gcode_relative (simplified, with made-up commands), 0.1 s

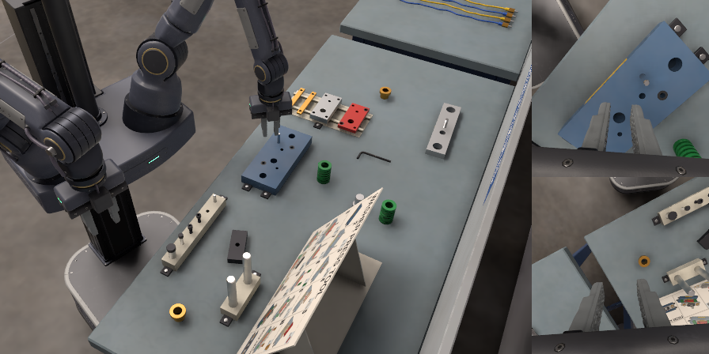R 458 -196 349, 0 0 -100, 2 100 0, 35. L 281 381 107, -1 1 -100, 52 85 0, 22. Base. Camera 1139 -384 1165, -51 44 -74, 66 75 0

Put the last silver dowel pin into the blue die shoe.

T1 G91 G1 X0.3 Y-0.2 Z-0.2
T2 G91 G1 X4.3 Y-21.8 Z-0.9 A-0.1 B-0.2 C0.0 S21.6
